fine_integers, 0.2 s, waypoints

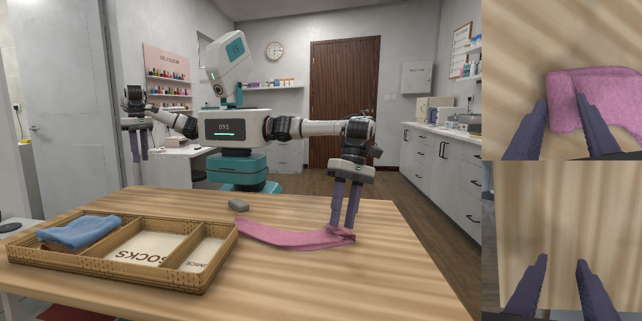R 400 -250 943, 0 0 -100, 100 5 0, 39. L 465 532 819, 31 -10 -95, 69 -66 29, 41. Base. Camera 1221 607 1137, -88 -43 -19, -44 90 -3
39985,-24971,94332,21611,22785,-12,3944,46495,53243,81874,26584,11617,3623,4067,0,0,0

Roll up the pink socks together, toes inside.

39989,-25016,94326,21612,22785,-19,3944,46495,53243,80074,26585,11600,3639,3067,-2,4,3
